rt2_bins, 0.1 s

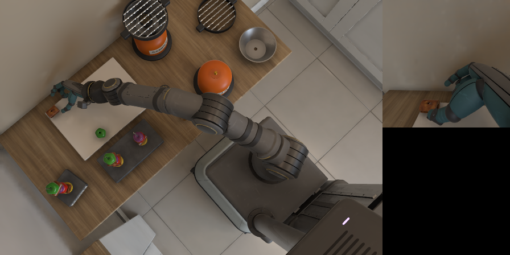R 641 391 60, 9 84 -53, 99 -11 0, 34, tips 13 8 105, 13 72 106, 5 36 62. Base. Camera 182 243 1084, 12 -11 -99, -66 -75 0

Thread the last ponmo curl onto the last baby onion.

0 129 133 123 128 128 128 164 128 130 128 128 127 128 128 128 128 128 128 128
